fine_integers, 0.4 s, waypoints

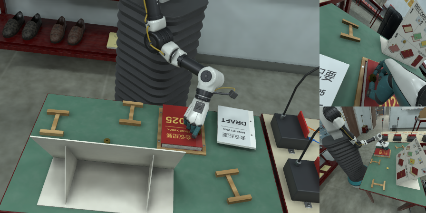R 478 -332 23, 0 2 -100, 34 -94 -2, 9, tips 17 30 105, 18 64 107, 6 45 63, -10 41 57, -22 41 51. Base. Camera 942 -1206 991, -45 60 -66, 74 67 11
47843,-33160,2349,-30778,-5349,-37,934,1713,3006,10547,1771,6425,10684,625,4455,6317,-1033,4146,5673,-2163,4072,5140,0,0,0

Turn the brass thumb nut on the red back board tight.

48012,-32939,2396,-30074,8830,-38,0,1726,3260,10398,1817,5987,10504,625,4548,6220,-1014,4274,5589,-2155,4159,5048,6,22,1
